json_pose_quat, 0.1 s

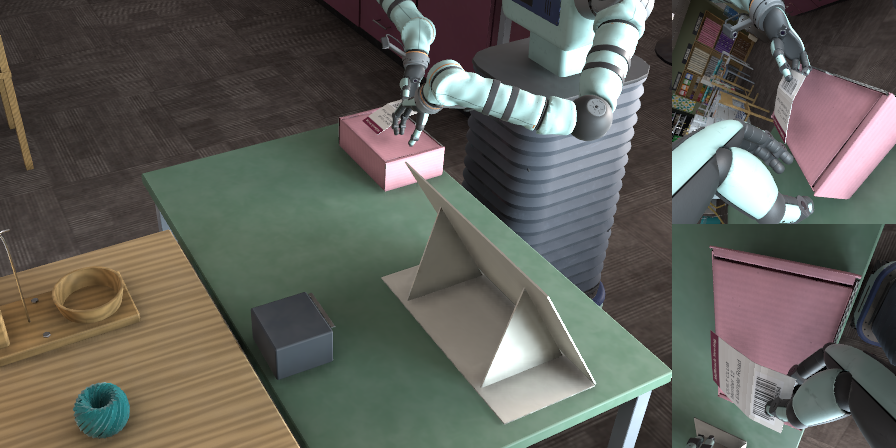R 432 1 936, 57 82 -9, -5 -7 -100, 0, tips 13 35 104, 18 43 105, 3 43 105. L 511 137 949, 24 -5 -97, 1 100 -5, 36, tips 13 -15 104, 18 -64 105, 3 -63 105. Base. Camera 1375 1518 1901, -36 -72 -59, -89 45 0
{"right": {"position": [0.432, 0.001, 0.936], "rotation": [0.645, -0.703, 0.221, -0.204], "gripper": 0.000, "thumb": [0.013, 0.035, 0.104], "index": [0.018, 0.043, 0.105], "middle": [0.003, 0.043, 0.105]}, "left": {"position": [0.511, 0.137, 0.949], "rotation": [0.119, 0.001, 0.993, -0.023], "gripper": 0.036, "thumb": [0.013, -0.015, 0.104], "index": [0.018, -0.064, 0.105], "middle": [0.003, -0.063, 0.105]}, "base": [0.000, 0.000, 0.000]}

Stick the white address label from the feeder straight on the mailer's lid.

{"right": {"position": [0.434, 0.000, 0.932], "rotation": [0.637, -0.709, 0.238, -0.186], "thumb": [0.015, 0.049, 0.099], "index": [0.017, 0.034, 0.101], "middle": [0.004, 0.037, 0.102]}, "left": {"thumb": [0.013, -0.015, 0.105]}, "base": [0.000, 0.000, -0.001]}
